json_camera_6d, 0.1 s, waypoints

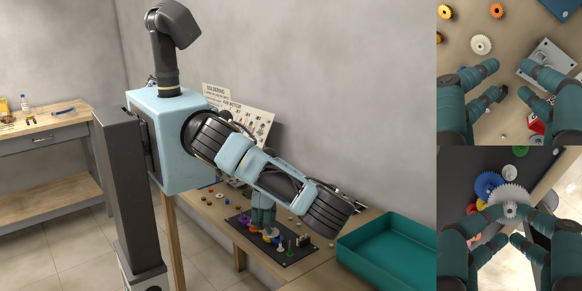R 143 248 1122, 8 93 36, -39 36 -85, 11, tips 19 -13 131, 19 14 131, -19 8 129, -19 -9 128. L 33 107 1481, 8 93 36, 39 -36 85, 20, tips 18 18 131, 19 -18 131, -19 -18 131, -19 18 131. Base. Camera 727, -8 -93 -36
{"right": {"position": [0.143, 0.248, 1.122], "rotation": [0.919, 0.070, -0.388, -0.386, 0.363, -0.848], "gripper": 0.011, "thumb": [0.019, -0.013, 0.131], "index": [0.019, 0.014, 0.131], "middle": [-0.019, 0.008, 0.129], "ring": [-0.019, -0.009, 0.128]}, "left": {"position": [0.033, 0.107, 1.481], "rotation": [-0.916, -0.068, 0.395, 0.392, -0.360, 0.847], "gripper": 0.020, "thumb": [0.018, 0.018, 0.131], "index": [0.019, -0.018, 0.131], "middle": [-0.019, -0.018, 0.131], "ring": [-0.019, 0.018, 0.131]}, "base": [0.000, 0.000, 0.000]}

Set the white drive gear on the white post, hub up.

{"right": {"position": [0.168, 0.254, 1.112], "rotation": [0.915, 0.073, -0.396, -0.394, 0.365, -0.843], "gripper": 0.000, "thumb": [0.019, -0.008, 0.129], "index": [0.019, 0.008, 0.129], "middle": [-0.019, 0.007, 0.128], "ring": [-0.019, -0.008, 0.128]}, "left": {"position": [0.034, 0.107, 1.481], "rotation": [-0.916, -0.070, 0.394, 0.392, -0.361, 0.846], "gripper": 0.021, "thumb": [0.018, 0.018, 0.131], "index": [0.019, -0.018, 0.131], "middle": [-0.019, -0.018, 0.131], "ring": [-0.019, 0.018, 0.131]}, "base": [0.000, 0.000, 0.000]}
